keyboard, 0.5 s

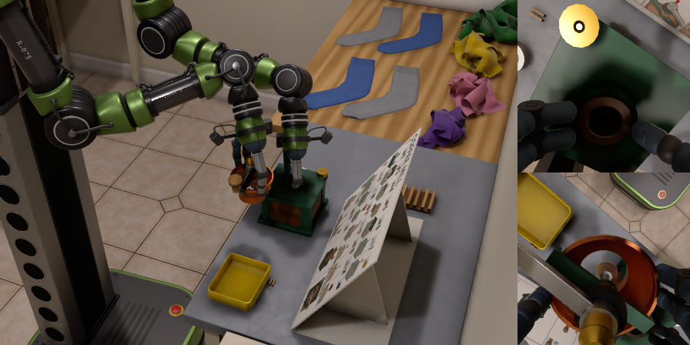R -28 922 1113, 0 100 0, -38 0 93, 86, tips 0 -52 145, 12 51 147, -12 50 147. L 68 1012 1202, 0 100 0, 7 0 -100, 42, tips 0 30 130, 12 -29 131, -12 -29 131. Camera 1116, -1 64 77, 100 1 0

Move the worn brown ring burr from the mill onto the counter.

R> x15 L> x16 thumb 0 -9 0 index 0 9 0 middle 0 9 0
